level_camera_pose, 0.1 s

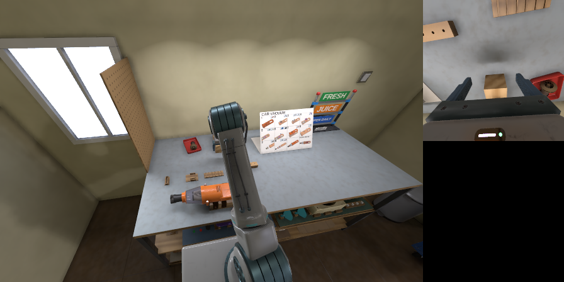R 72 647 690, -2 97 24, -99 1 -10, 100. Base. Head -10 40. Camera 1527, 0 65 76, 100 0 0
R518662423498597524401501490100 B500500500 E500500

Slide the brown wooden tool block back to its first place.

R519653411499598518400500491104
